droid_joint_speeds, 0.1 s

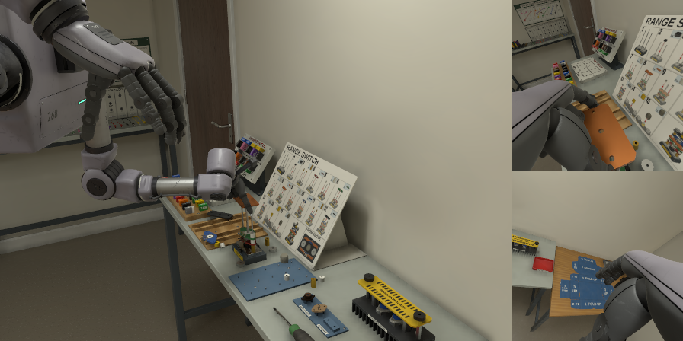R joints 33 99 135 -87 81 -135, 325 -310 599, 0 0 -100, 100 0 0, 96, tips 15 -12 123, 26 105 124, 5 106 125, -16 106 122, -40 102 103. L joints -12 9 104 -36 -92 124, 345 450 172, 35 20 -92, 44 -90 -2, 59, tips 13 3 125, 25 -98 125, 5 -45 63, -12 -43 56, -28 -40 51. Torso joints 768. Base. Camera 554 -887 752, -12 94 -33, 99 11 -4

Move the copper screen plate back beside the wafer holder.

[0.04, -0.07, 0.00, -0.02, 0.08, -0.01, 0.00, 0.000, 0.000, 0.000, 0.000, 0.000, 0.000, 0.000, 0.000, 0.000, 0.000, 0.000, 0.000, 0.000, 0.000, 0.000, -0.02, 0.47, 0.02, 0.54, -0.04, 0.00, 0.54, 0.000, 0.000, 0.000, 0.000, 0.000, 0.000, 0.000, 0.000, 0.000, 0.000, 0.000, 0.000, 0.000, 0.000, 0.000, 0.000, 0.000, 0.000, 0.00]
